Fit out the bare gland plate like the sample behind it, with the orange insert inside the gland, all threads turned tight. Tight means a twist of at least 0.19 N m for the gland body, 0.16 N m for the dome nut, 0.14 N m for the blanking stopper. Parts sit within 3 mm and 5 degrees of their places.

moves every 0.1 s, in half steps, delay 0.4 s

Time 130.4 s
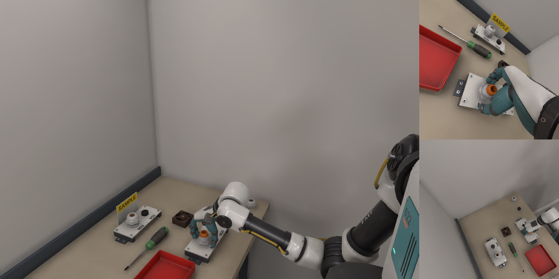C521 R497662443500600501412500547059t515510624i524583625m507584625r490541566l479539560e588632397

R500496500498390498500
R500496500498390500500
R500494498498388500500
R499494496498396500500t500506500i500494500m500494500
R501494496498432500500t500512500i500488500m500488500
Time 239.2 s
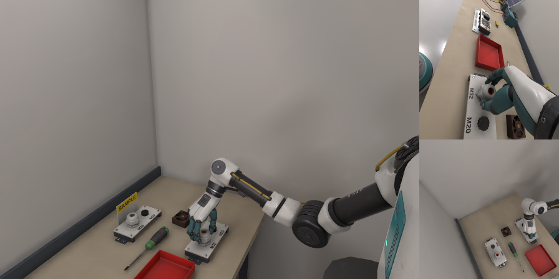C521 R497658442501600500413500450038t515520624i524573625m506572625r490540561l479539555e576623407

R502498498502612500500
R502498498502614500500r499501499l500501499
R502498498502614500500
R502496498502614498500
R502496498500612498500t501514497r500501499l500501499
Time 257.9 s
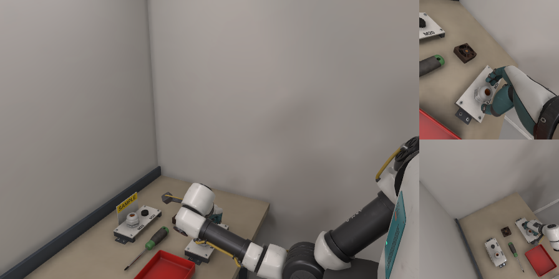C521 R497652443500600500526500597063t511508624i525587626m506586625r490541561l478540555e554624374

R562454528500496498500
R564472530500496498500r500500502
R555488523r500499501l501500501
R539494516500498500500r500499501
R519496507
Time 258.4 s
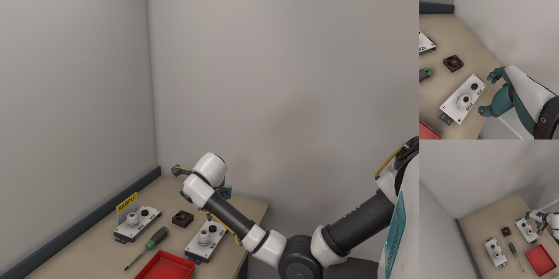C521 R507632447499600500523500597070t515505624i524590626m506589625r490541564l478540558e556624381

Rl500499501
hold
hold
hold
hold
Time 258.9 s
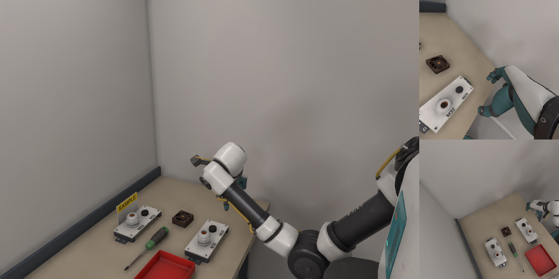C521 R517630453500600500521500598070t515504624i524590626m506589625r490540566l479540559e563626386

R502496498
hold
hold
hold
hold
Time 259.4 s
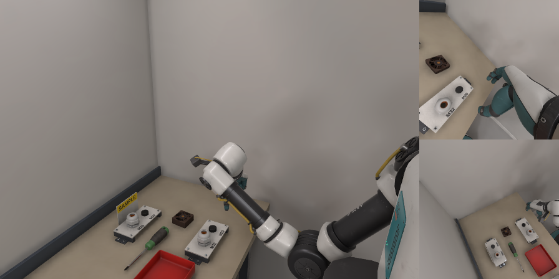C521 R517630453500600500521500598070t515504624i524590626m506589625r490540566l478539560e562626386

hold
hold
hold
hold
hold
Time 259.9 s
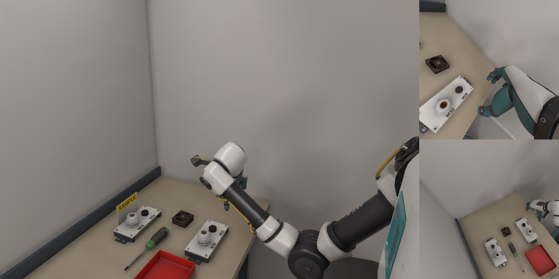C521 R517630453500600500521500598070t515504624i524590626m506589625r490540566l478539560e562626386

done
